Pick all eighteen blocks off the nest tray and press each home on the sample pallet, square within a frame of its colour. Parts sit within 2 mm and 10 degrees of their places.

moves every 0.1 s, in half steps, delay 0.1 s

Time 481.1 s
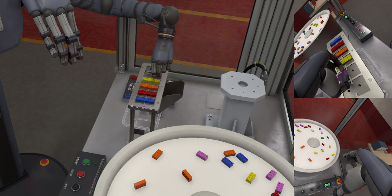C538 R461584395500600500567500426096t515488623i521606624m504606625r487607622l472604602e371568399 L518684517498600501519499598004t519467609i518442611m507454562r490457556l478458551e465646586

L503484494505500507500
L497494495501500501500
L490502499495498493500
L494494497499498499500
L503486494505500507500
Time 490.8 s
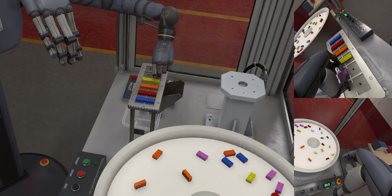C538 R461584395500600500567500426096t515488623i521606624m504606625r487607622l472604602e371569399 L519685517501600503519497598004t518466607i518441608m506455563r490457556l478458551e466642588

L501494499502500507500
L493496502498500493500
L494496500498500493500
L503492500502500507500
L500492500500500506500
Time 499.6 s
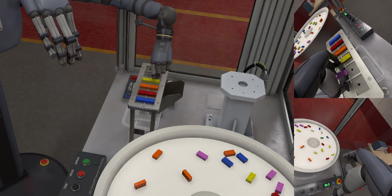C538 R461584395500600500567500426096t515488623i521606624m504606625r487607622l472604602e371568399 L519685517502600503518497598004t517467607i521441608m506455562r490456555l478458550e467637590

L494502500500500492500t502490494i497509494
L496504502498500496500t502488493i502510494e492498509
L506498500500500508500
L503498500502500504500
L494502500500500492500t501489493i502509495
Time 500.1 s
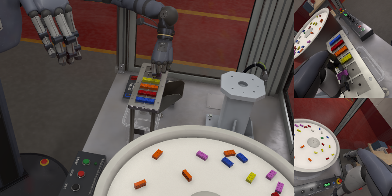C538 R460584395500600500567500426096t515488623i521606624m504606625r487607622l472604602e371568399 L519684517499600503519497598004t518468607i518441607m506455562r489456555l478458550e469634590

L494502500498500496500i502508496
L506496500500500508500t501488493i502509495
L506496500502500504500
L494502500500500492500t501489494i501509496
L494502500498500496500e492500509
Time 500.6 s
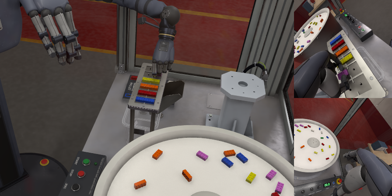C538 R461584395500600500567500426096t515488623i521606624m504606625r487607622l472604602e371568399 L520684517499600504519497598004t518467607i519441607m506455562r489456555l478458550e469634590

L506496500500500508500
L506496500502500504500i501509495
L494502500500500492500
L494504500498500496500
L506496500500500508500
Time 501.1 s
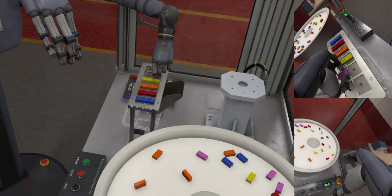C538 R461584395500600500567500426096t515488623i521606624m504606625r487607622l472604602e371568399 L519684516501600503519496598004t518467607i518441608m506455562r489456555l478458550e468633591

L504496501502500504500e511482497
L493502502500500492500e484506512
L494502500498500496500t500488493i502511494
L507496498500500508500t500487492i502511493
L506496500502500504500t500490494i502509495
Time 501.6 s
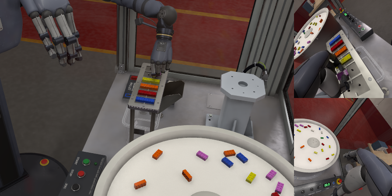C538 R461584395500600500567500426096t515488623i521606624m504606625r487607622l472604602e371568399 L519684517501600503519497598004t518467607i518441608m506455562r489456555l478458550e468633591

L493502502498500490500e482508514
L490504502
L499500501500500503500t501488493i502511493
L506496500t501487493
Lt501490495i502509495
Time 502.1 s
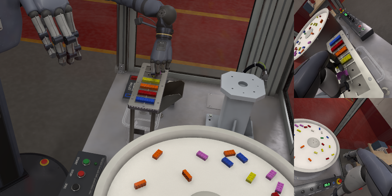C538 R460584395500600500567500426096t515488623i521606624m504606625r487607622l472604602e371568399 L519684517501600503519497598004t518467607i519441608m506455562r489456555l478458550e468632591

Lt501490494i502509495
Lt501489494i502510495
Lt501490494i501509495
hold
Lt501491495i501508495
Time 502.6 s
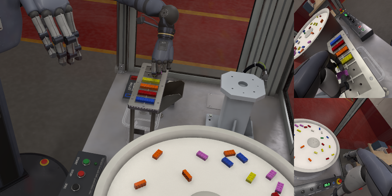C538 R461584395500600500567500426096t515488623i521606624m504606625r487607622l472604602e371568399 L519683517500600503519497598004t518467607i519441608m506455562r489456555l478458550e469631591

L500494500t501492496i501507496
L499490501t500493496i500506496
L495490509t500494497i500505497
L488496519497500500500t500495497
L484498526496500502500i501505498
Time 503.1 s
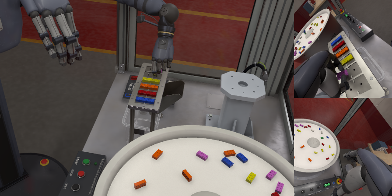C538 R461584395500600500567500426096t515488623i521606624m504606625r487607622l472604602e371568399 L519682517501600503519497598004t518467607i518441608m506455562r489456555l478458550e468631592

L485500529
L491504519499500501500i501504498
L496510507t500496498
L500510500
L500510497m500500501r500501501l500500501
